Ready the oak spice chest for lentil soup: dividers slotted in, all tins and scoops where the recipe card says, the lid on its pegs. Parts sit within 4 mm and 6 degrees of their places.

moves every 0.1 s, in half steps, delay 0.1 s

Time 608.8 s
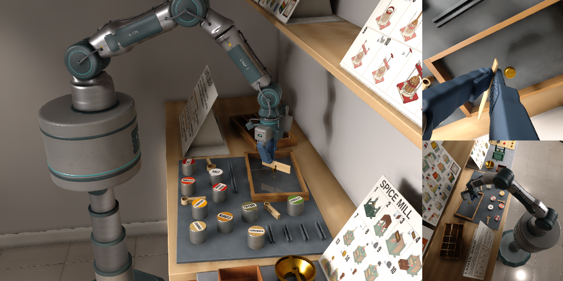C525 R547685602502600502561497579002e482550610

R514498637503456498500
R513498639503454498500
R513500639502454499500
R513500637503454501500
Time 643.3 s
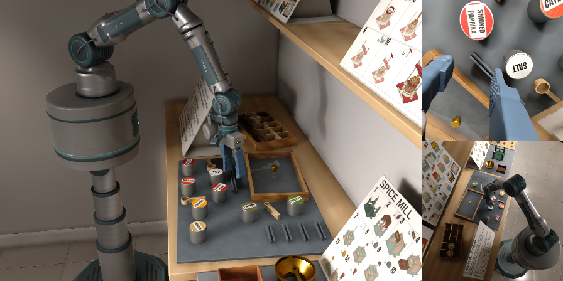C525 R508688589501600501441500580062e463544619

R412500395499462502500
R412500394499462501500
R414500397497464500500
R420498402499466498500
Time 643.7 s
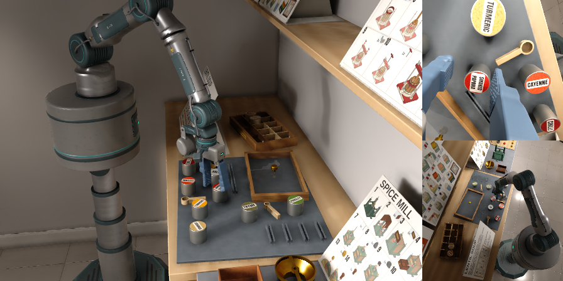C525 R491688567500600501422500562062e453544605

R436498423500472500500
R455498446498480501500
R476498475
hold
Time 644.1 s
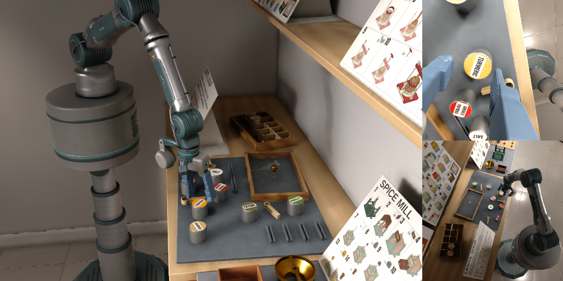C525 R479689552501600501412500547062e444546595

R498496501498500501500
hold
R498498501
R499504503
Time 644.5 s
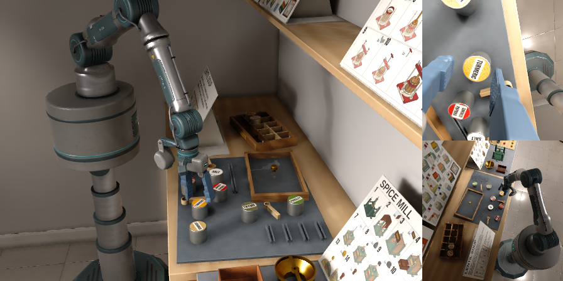C525 R479689552500600500412500547062e443546595

R500512504
R502522504
R501526502
R500522500
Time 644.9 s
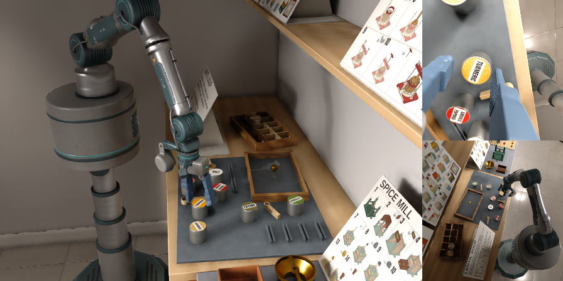C525 R479692552500600500412500547062e444548594

R500516500500500500460
R500508500500500500460
R501502502500500500460
hold
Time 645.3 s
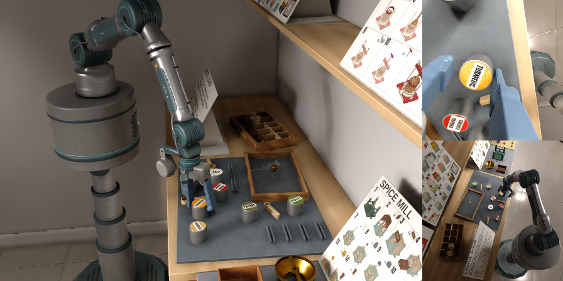C525 R480696552500600500412500547056e445552593

R499498503499500498460
R496498502499500498490
R496498502500500500490
R498498501500500500490
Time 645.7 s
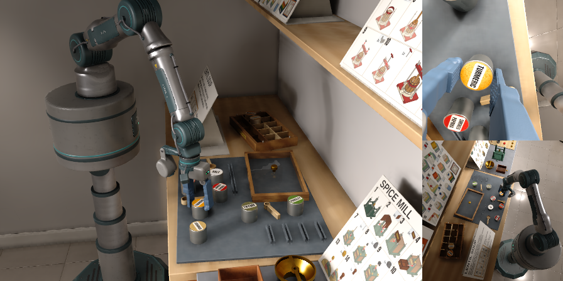C525 R480696552500600500412500547050e445552593

R498498501
hold
hold
hold
R500470504
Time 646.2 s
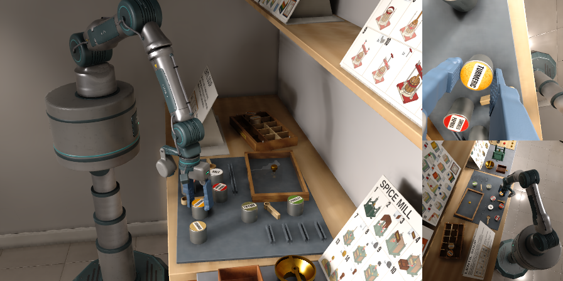C525 R480696552500600500412500547050e445552593

R506440511500502500500
R526416536500510500500
R545420567501520502500
R568444590500528500500
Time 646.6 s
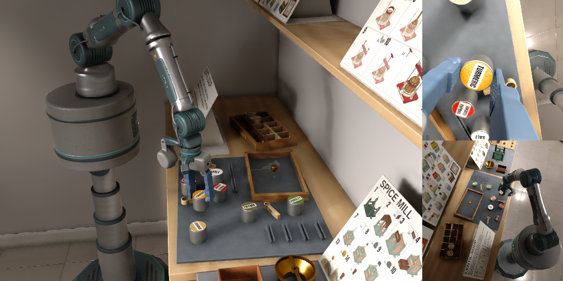C525 R482686554500600500413500549050e445544597

R576476603500532500500
R580496610500536500500
R583498610502536499500
R583496611501536499500
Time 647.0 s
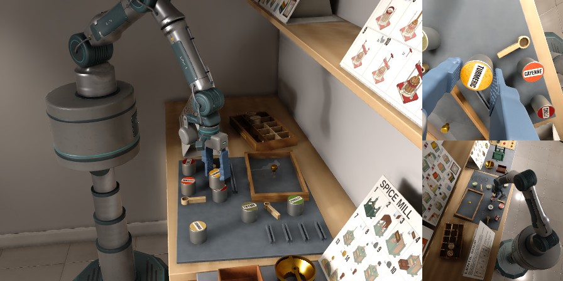C525 R497680574500600499426500567050e453538610

R580496610501534499500
R582498611501534498500
R581498613501532498500
R576498614501526498500
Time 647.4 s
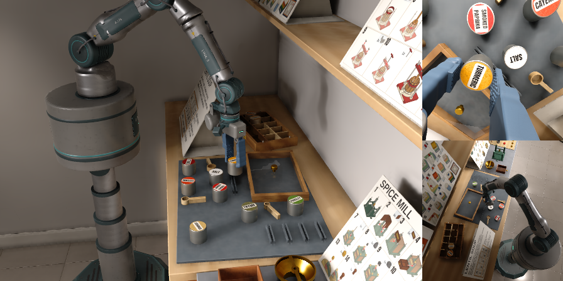C525 R514680597500600499445500584050e463539624

R568496618501516498500
R560498624501504498500
R550498629501492498500
R538498632501480498500
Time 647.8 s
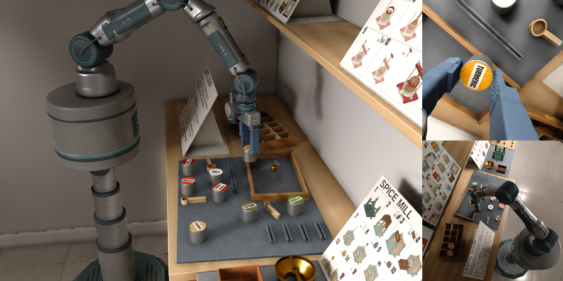C525 R529680620500600499456500590050e470542639

R530498634501470498500
R522500636502460501500
R518500638502454501500
R516498638501452498500
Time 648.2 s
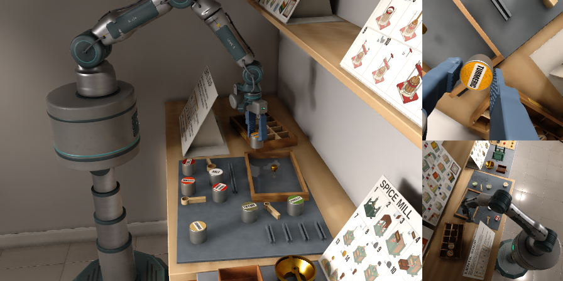C525 R536680648500600499440500580050e474543655

R516498638501452499500
R514498638501452499500
R515500636503454500500
R516500633502454499500
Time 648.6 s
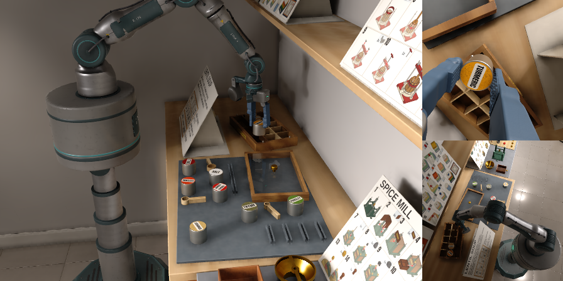C525 R540681676500600499416500555050e476545672

R516500626502456499500
R512498600502466499500
R508496569502476499500
R504496534502488499500
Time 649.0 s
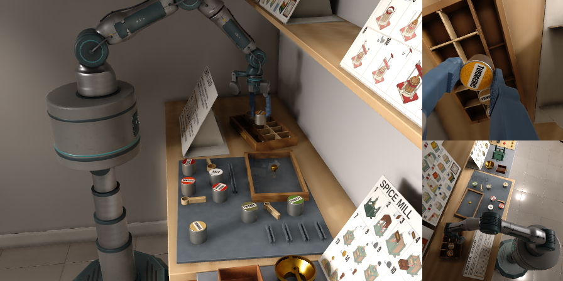C525 R543681701500600499404500528050e476550686

hold
hold
hold
R498510499
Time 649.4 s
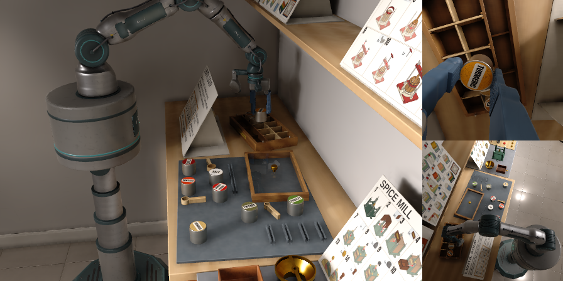C525 R544681706500600500403500523050e476551688

R498522500
R498530499
R500528498
R498528499
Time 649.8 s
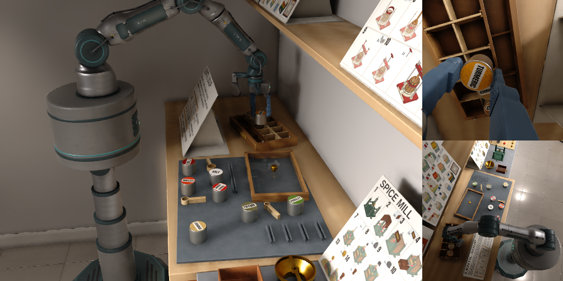C525 R544685706500600500403500523050e477554688

R498528499
R498530499
R498528499
R498522499
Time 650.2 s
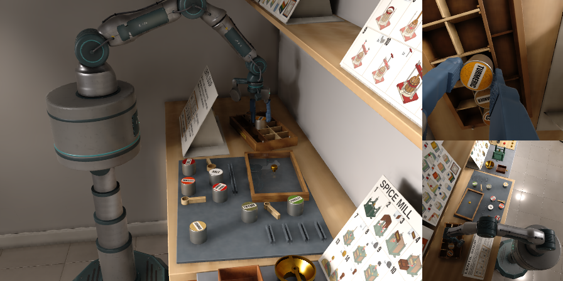C525 R544692706500600500403500523050e479559689

R498514499
hold
hold
hold
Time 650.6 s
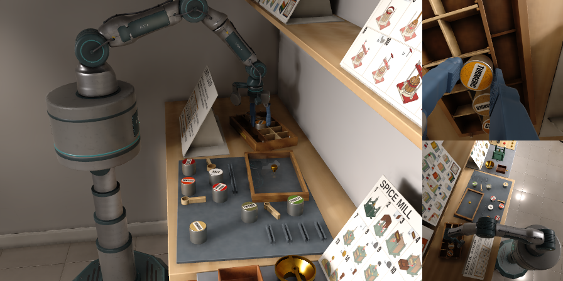C525 R544695706500600500403500523050e480562689

hold
hold
R498498500
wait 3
R498496499500500500510
R496496499500500500507
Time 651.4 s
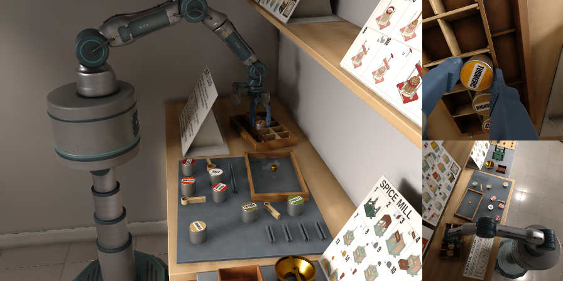C525 R544695706500600500403500523050e480562689

hold
hold
hold
hold
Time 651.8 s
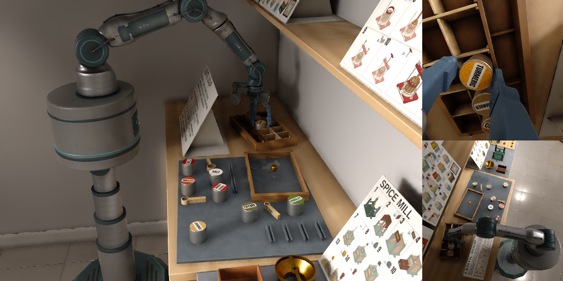C525 R544695706500600500403500523057e479562689

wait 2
R496472491500502500500
R494450475500508500505
R493448438500522500500
R491470401500534500500
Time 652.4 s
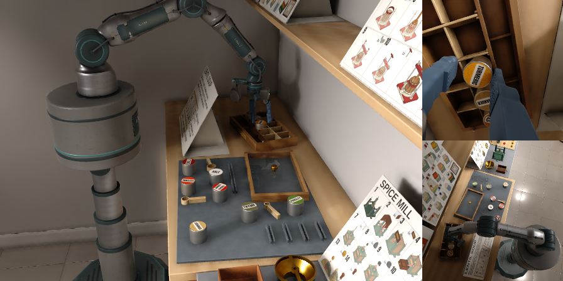C525 R543689703500600500404500526059e478557688

R494488372500542500500
R494496363500546500500
R491498360500548500500
R491498362498548501500
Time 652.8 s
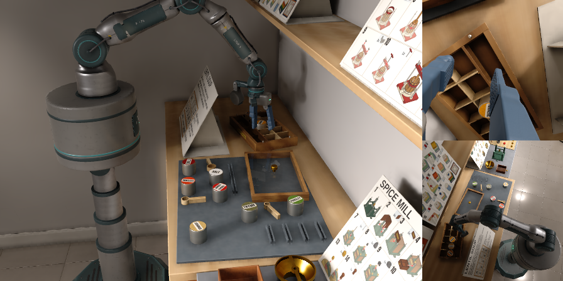C525 R543687678500600501416500554062e478552674

R489498363498546501500
R487498364498544501500
R481498364499534499500
R470498366498522499500
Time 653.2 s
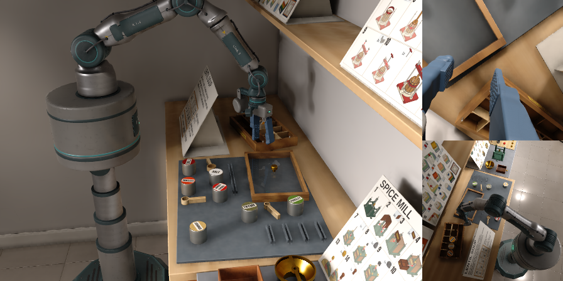C525 R541687649500600501437499578062e478551657

R457498369
R448498374499496502500
R434500381497480500500
R424500386498466499500
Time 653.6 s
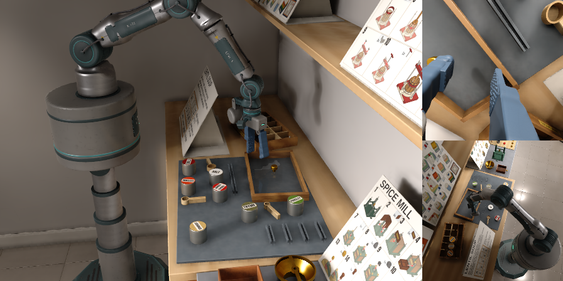C525 R532688623500600501440499580062e475549641

R417498392498458499500
R414498392500454500500
R414500394499452501500
R415500394498452501500
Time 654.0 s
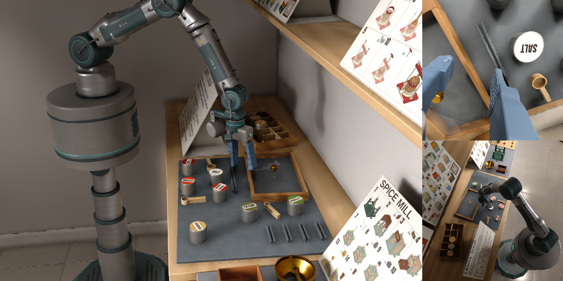C525 R515688600501600501419500559062e467545626

R417500397498452501500
R419498403498456501500
R435498422498464501500
R454498446498476501500
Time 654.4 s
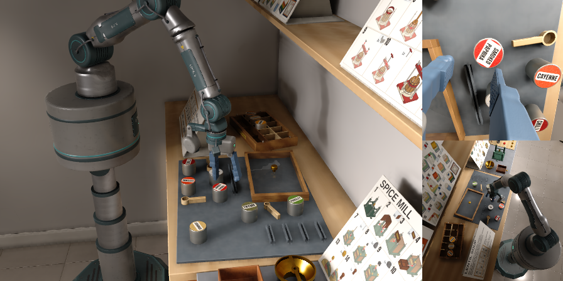C525 R499689579500600501405500530062e458544611

R478498473498486501500
hold
hold
hold
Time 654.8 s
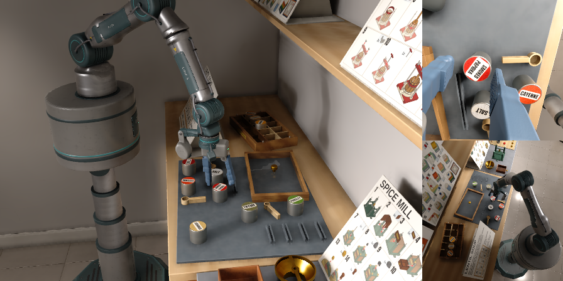C525 R495689573500600500402500521062e454544607

hold
hold
R497498505
hold
hold
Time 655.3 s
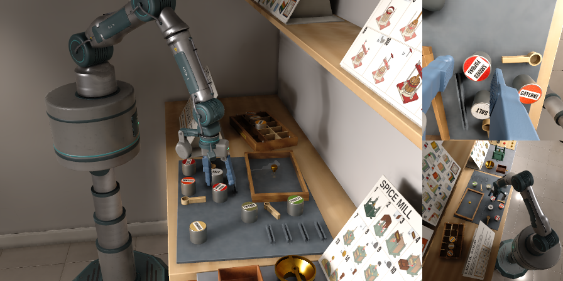C525 R495689574500600500402500522062e454544607

R498496502
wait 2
R498504502
R497512505
R499522504
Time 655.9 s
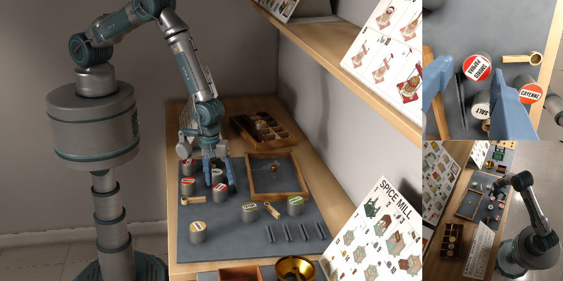C525 R495690574500600500402500522062e455544607

R500524502
R502522500
R500518502500500500460
R500508502500500498460
